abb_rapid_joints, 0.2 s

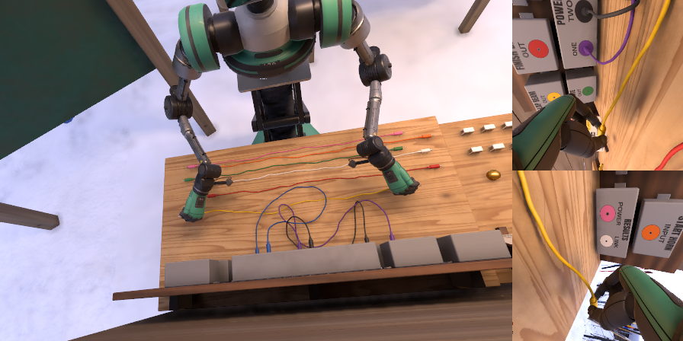R joints 13 37 -22 106 -19 -77 8, 508 -397 68, 4 -79 -61, 100 5 -1, 3, tips 15 34 124, 16 59 125, 6 45 64, -10 42 57, -22 41 52. L joints 9 32 -14 106 -21 -73 1, 505 412 65, 3 79 -62, -100 6 2, 2, tips 14 -35 125, 16 -59 126, 7 -45 64, -10 -42 57, -22 -42 52. Torso joints 290. Base. Camera 750 26 1021, -37 -14 -92, 8 98 -18
T_ROB_R: MoveAbsJ [13.2,37.3,-21.9,105.6,-19.4,-77.2,8.0], vmax, fine, tool0;
T_ROB_R: g_MoveTo 2.5;
T_ROB_R: Set_thumb [15.2,34.3,124.0];
T_ROB_R: Set_index [15.9,58.7,125.5];
T_ROB_R: Set_middle [6.4,45.1,63.9];
T_ROB_R: Set_ring [-10.4,41.7,57.2];
T_ROB_R: Set_little [-21.8,41.4,52.2];
T_ROB_L: MoveAbsJ [9.3,32.4,-13.9,105.6,-20.9,-73.3,1.4], vmax, fine, tool0;
T_ROB_L: g_MoveTo 2.2;
T_ROB_L: Set_thumb [14.3,-34.8,124.7];
T_ROB_L: Set_index [15.5,-58.9,126.2];
T_ROB_L: Set_middle [6.5,-45.1,64.2];
T_ROB_L: Set_ring [-10.4,-42.2,56.8];
T_ROB_L: Set_little [-21.9,-41.9,51.7];
Set_torso [290.3];
Set_base [0.0,0.0,0.0];

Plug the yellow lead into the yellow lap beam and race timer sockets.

T_ROB_R: MoveAbsJ [14.9,40.4,-22.4,111.9,-13.4,-77.9,1.8], vmax, fine, tool0;
T_ROB_R: g_MoveTo 0.0;
T_ROB_R: Set_thumb [16.1,42.0,121.7];
T_ROB_R: Set_index [17.1,50.8,123.0];
T_ROB_R: Set_middle [6.4,45.0,63.7];
T_ROB_R: Set_ring [-10.6,41.9,57.1];
T_ROB_R: Set_little [-21.1,40.6,52.8];
T_ROB_L: MoveAbsJ [9.0,37.4,-12.7,109.3,-12.1,-72.0,-7.1], vmax, fine, tool0;
T_ROB_L: g_MoveTo 0.0;
T_ROB_L: Set_thumb [15.5,-43.9,122.2];
T_ROB_L: Set_index [16.6,-49.9,123.5];
T_ROB_L: Set_middle [6.5,-45.2,64.1];
T_ROB_L: Set_ring [-10.6,-42.4,56.7];
T_ROB_L: Set_little [-21.2,-41.1,52.2];
Set_base [0.1,0.0,0.0];
